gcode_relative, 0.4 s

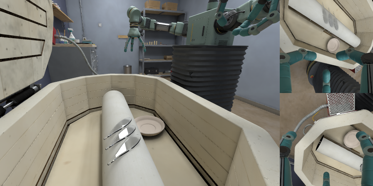R 519 -157 536, 0 0 -100, 0 100 0, 142, tips 0 -82 147, 71 41 147, -71 41 147. L 422 553 596, 36 -33 -87, 77 -42 48, 48, tips 0 32 133, 28 -16 133, -28 -16 133. Camera 751 852 555, -25 -91 -33, -96 26 1

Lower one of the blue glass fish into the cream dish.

T2 G91 G1 X21.7 Y-16.7 Z-42.0 A-17.6 B2.8 C11.9 S48.4
